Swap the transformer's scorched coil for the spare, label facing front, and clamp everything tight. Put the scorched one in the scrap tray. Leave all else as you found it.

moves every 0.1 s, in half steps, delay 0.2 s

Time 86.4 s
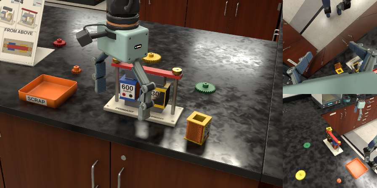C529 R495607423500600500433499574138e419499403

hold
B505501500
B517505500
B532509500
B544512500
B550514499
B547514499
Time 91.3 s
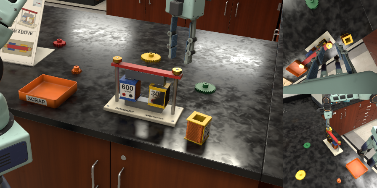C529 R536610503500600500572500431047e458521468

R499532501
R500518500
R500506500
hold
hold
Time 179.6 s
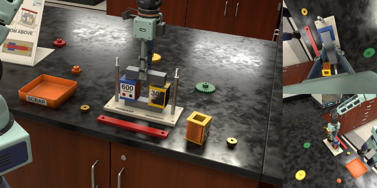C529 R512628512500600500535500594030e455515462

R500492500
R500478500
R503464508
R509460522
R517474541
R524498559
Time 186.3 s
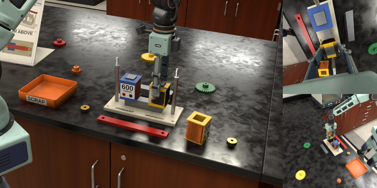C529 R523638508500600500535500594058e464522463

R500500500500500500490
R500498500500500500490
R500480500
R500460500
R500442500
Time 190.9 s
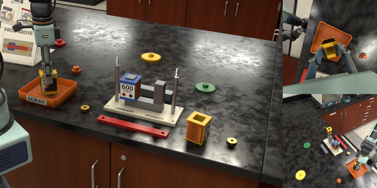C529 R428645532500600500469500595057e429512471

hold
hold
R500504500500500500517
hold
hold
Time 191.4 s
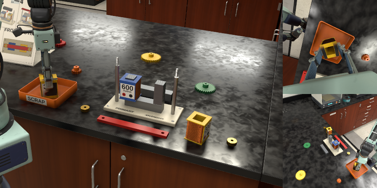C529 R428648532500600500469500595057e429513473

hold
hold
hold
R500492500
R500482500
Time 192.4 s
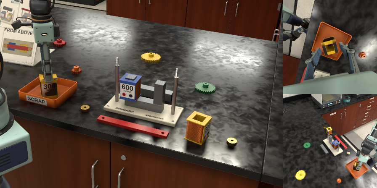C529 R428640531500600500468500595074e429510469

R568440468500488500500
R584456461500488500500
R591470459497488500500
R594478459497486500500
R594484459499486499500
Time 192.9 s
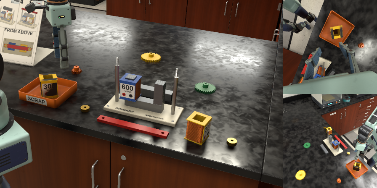C529 R445624524500600501459499591074e431504455

R596488456499484499500
R596492456499484499500
R593498456500486500500
R593500456500484500500
R596500456499484499500
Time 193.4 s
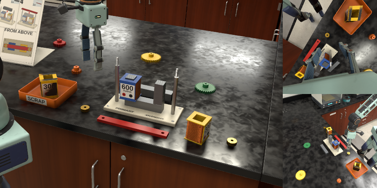C529 R471621512500600500446500584074e436502448

R599504456499484499500
R596506456499484499500
R595506455500484497500
R593508456500484497500
R592510458500484500500
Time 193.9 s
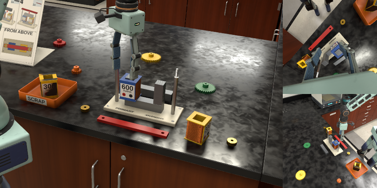C529 R498622500499600500434500575074e446505447

R595512458500486500500
R595514458500486497500
R596514456500486497500
R593516456499486499500
R592520458499488499500
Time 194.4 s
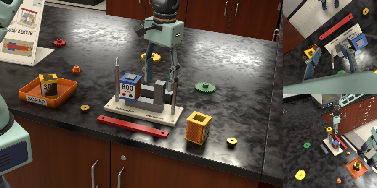C529 R524625489499600500423499564074e460511446

R592522458500488497500
R584526461501490499500
R566528471501492499500
R543530480500494497500
R518528492
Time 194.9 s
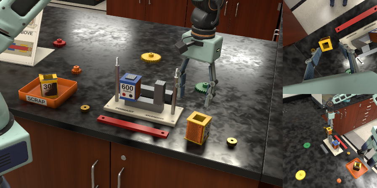C529 R548631478499600500417499555074e476522443

R503520500
hold
hold
R500500500500500500500
hold
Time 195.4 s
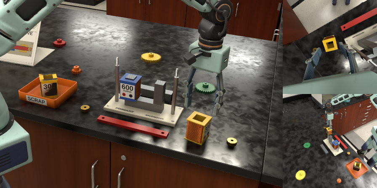C529 R552636476500600500416500554074e481527443

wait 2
R497516500
R496534502
R496546502
R499546501
R500540500
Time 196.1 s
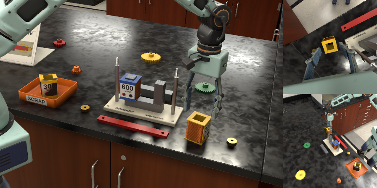C529 R552641476500600500416500554074e482528444

R500534500
R500520500
hold
hold
hold
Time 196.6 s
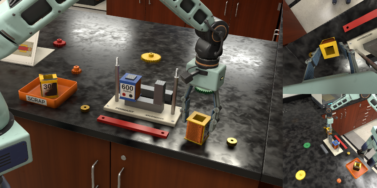C529 R552649476500600500416500554074e485532445

R500500500500498500460
R500500500500498500460
R500500500500500500460
R500500500500500500460
R500500500500500500460
R500500500500500500490
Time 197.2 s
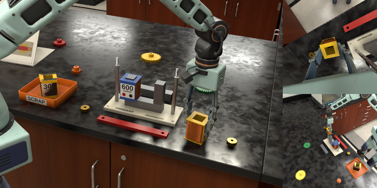C529 R552649476500600500415500553058e485532445

R500496500500500500490
R500480500500500500490
R500458500500504500500
R497432503500516500500
R495410506500528500500
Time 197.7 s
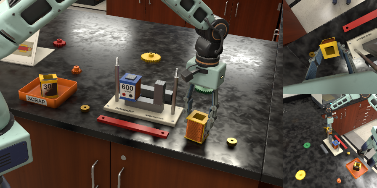C529 R552647476500600500416500554057e484531445

R490400513500538500500
R486398517500546500500
R475402526500550500500
R471404533500552500500
R463412542500554500500
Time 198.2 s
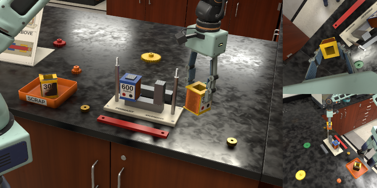C529 R549622479500600500438500578057e476522445

R458420548500556500500
R451430555500554500500
R444442563500554500500
R440466567500552500500
R441494565500548500500
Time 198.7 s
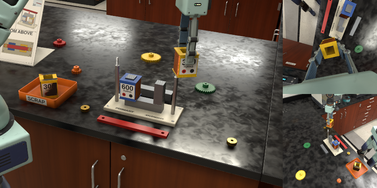C529 R537601492500600500485500599057e463514450

R451528555500542500500
R464554541501538501500
R481566523501532501500
R490562510500524500500
R496544504501514499500
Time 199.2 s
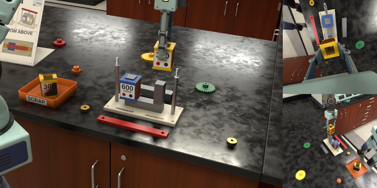C529 R524607507500600500527500596057e456513457

R497528500
R500510497
R501500499
hold
hold
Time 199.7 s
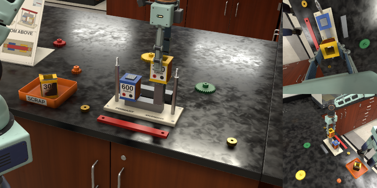C529 R523616508500600500535500594057e457515459

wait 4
R499496499
hold
hold
hold
R497504500
R497510500
R497512500
R499512499
R500510500
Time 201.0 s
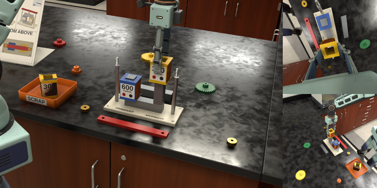C529 R523618508500600500535500594057e457515460

R500510500
hold
hold
hold
R500516500
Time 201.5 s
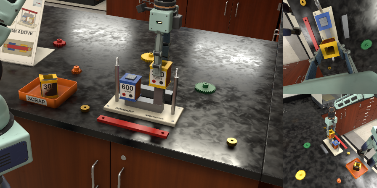C529 R523621508501600500535500594057e458516460

R500534500
R499548499e519514504
R497550500
R497546500
R497540500
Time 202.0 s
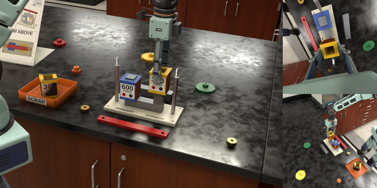C529 R523628508500600500535500594057e460518461

R497530500
R497520500
R497508500
hold
hold
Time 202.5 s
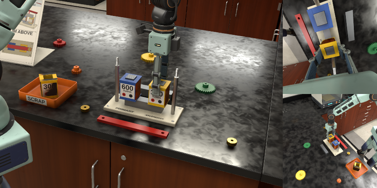C529 R523638508500600500535500594057e463521464

R497500500500500500513
hold
hold
hold
R500494500
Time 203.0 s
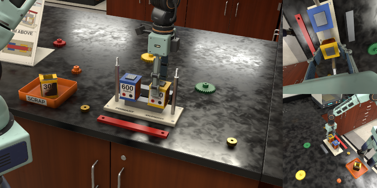C529 R523638508500600500535500594070e463521464

R500482500
R500466500
R500454500
R500452508
R501454525
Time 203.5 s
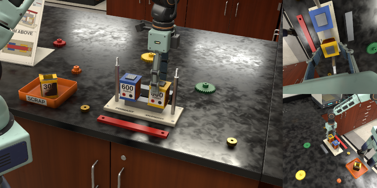C529 R523634508500600500535500594070e462520463

R499466551
R498480575
R497500588
R497520588
R495542578
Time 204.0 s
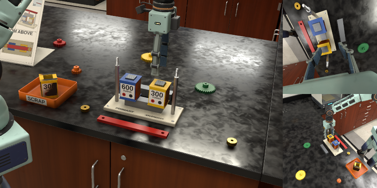C529 R523624518500600500535500594070e461521466

R496564560
R498572542
R502566521
R502550507
R499538501
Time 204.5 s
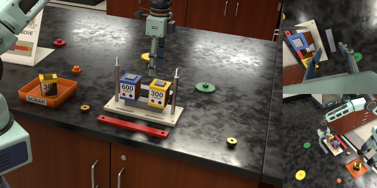C529 R522636537500600499535501594070e465535478

R499522501
R499508499
hold
hold
hold
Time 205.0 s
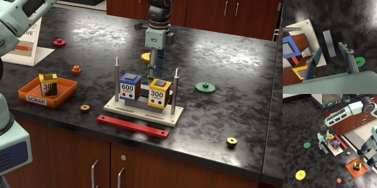C529 R522645538500600500535500594070e466539480

hold
R501516501500502500476
R501532501
R499542501
R499540501
R500536500
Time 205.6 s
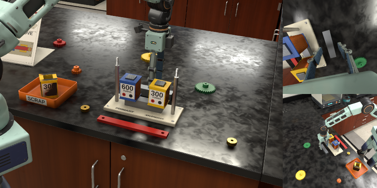C529 R522649538500600500536500593059e467540481

R500528500
R500516500
hold
hold
hold
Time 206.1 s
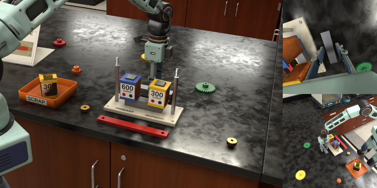C529 R522657538500600500536500593046e468544483

R500500500500500500460
R500500500500500500460
R500500500500500500460
R500500500500500500464
hold
hold
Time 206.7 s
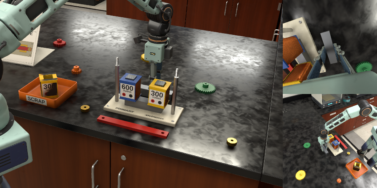C529 R522657538500600500536500593030e468544483

R500492500
R500478500
R500450497
R500416494
R495392487
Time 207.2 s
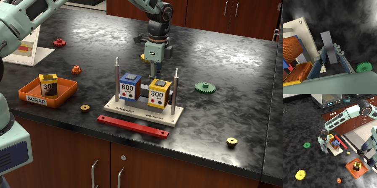C529 R522656538500600500536500593029e468544483

R488390475
R483398459
R479408444
R473422433
R467442422499498501500
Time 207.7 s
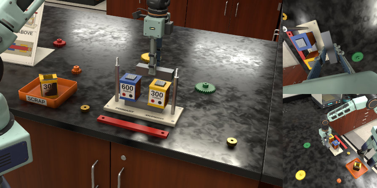C529 R519632532500600500536500593029e462529475

R468468426
R477498443
R485516466
R494518486
R500510497
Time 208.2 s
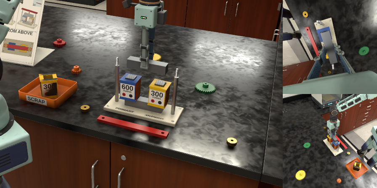C529 R512621514500600500535499594029e452513461

hold
hold
hold
hold
hold
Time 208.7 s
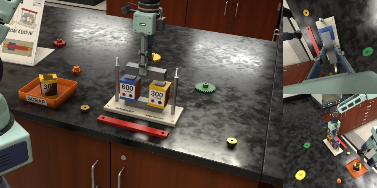C529 R511624512500600500535500594029e453514461

R500502500
R500508500
R500510500
R500506500
R499502499
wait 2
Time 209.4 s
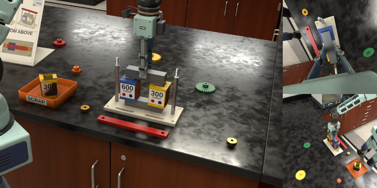C529 R511627512500600500535500594029e454515462

hold
hold
R501500499500500500512
hold
hold
hold
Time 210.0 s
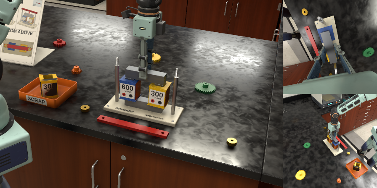C529 R512627512500600500535500594036e454515462

R497496500
R497484500
R500470500
R500458500
R495456490
